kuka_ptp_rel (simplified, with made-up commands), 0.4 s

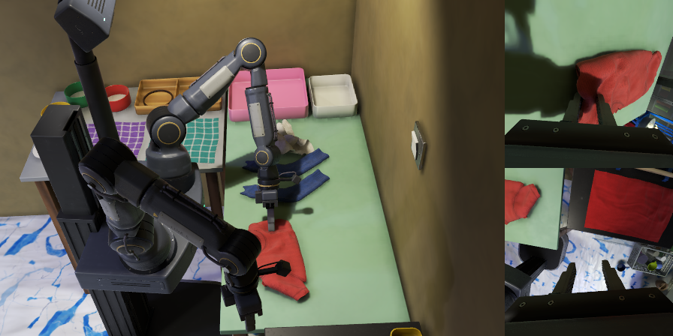R joints -8 8 -36 94 -14 70 -47, 380 -427 293, 0 0 -100, 39 -92 0, 45. L joints 23 54 22 121 -29 7 26, 385 65 26, 7 -56 -83, 11 -82 56, 26. Torso joints 535. Base. Camera 527 -1093 1368, -12 72 -68, 99 11 -6

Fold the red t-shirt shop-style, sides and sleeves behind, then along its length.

R: PTP_REL {A1 -3.45, A2 -1.30, A3 2.64, A4 4.83, A5 -2.68, A6 -1.96, A7 0.69}
L: PTP_REL {A1 0.25, A2 -4.29, A3 -0.95, A4 1.60, A5 0.07, A6 2.18, A7 -0.10}
